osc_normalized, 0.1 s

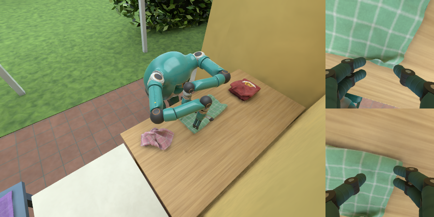R 488 -160 867, 0 1 -100, 25 -97 -1, 45, tips 0 -32 145, 12 31 147, -12 30 146. L 337 -150 865, 0 0 -100, 25 -97 0, 45, tips 0 32 145, 12 -31 146, -12 -30 146. Base. Camera 789 -766 1763, -49 43 -76, 64 77 2

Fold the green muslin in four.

[0.000, 0.000, 0.000, 0.000, 0.000, 0.000, 0.29, 0.000, 0.000, 0.000, 0.000, 0.000, 0.000, 0.000, 0.000, 0.000, 0.002, -0.002, 0.000, 0.000, 0.000, 0.000, 0.29, 0.000, 0.000, 0.000, 0.000, 0.000, 0.000, 0.000, 0.000, 0.000, 0.000, 0.000, 0.000]
